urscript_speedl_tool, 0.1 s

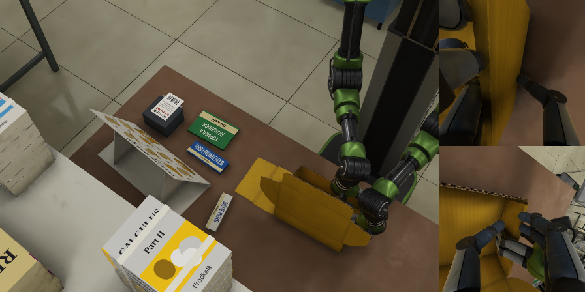R 419 1637 756, 47 87 -14, 84 -49 -22, 23, tips 0 -21 145, 12 19 147, -12 19 147. L 410 1704 699, -33 92 21, 78 39 -50, 4, tips 0 15 142, 12 -7 144, -12 -7 144. Base. Camera 1730, -3 85 52, 100 3 0

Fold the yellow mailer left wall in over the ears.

speedl(in_tool([0.008, 0.007, 0.000, 0.00, 0.00, 0.00]), a=5) # right
rq_move(209) # right
set_thumb([0.000, 0.000, 0.000]) # right
set_index([0.000, 0.000, 0.000]) # right
set_middle([0.000, 0.000, 0.000]) # right
speedl(in_tool([0.000, 0.000, 0.000, 0.00, 0.00, 0.00]), a=5) # left
rq_move(255) # left
set_thumb([0.000, 0.000, 0.000]) # left
set_index([0.000, 0.000, 0.000]) # left
set_middle([0.000, 0.000, 0.000]) # left
set_base([0.000, 0.000, 0.00])
